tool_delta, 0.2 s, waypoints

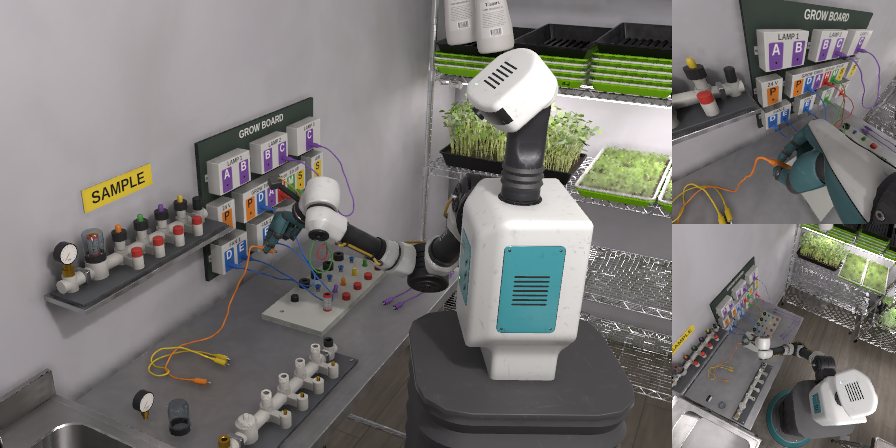R -159 719 1506, -53 85 -8, -15 0 99, 0, tips 16 36 124, 16 56 125, 6 45 62, -10 43 56, -22 42 51. Base. Camera 975, 0 40 92, 100 0 0

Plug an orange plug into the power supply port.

R507494504500500498500t503522491i503480491m500500500r500500500l501499500 B500500493
